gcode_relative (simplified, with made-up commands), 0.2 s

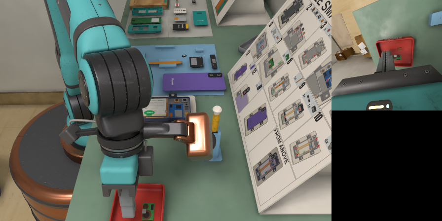R 502 -465 900, 9 -24 -97, -34 91 -26, 1. Camera 679 -702 1364, -30 69 -66, 93 37 -3

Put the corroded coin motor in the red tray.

G91 G1 X-0.4 Y0.2 Z-12.7 A0.0 B0.0 C0.0 S0.0
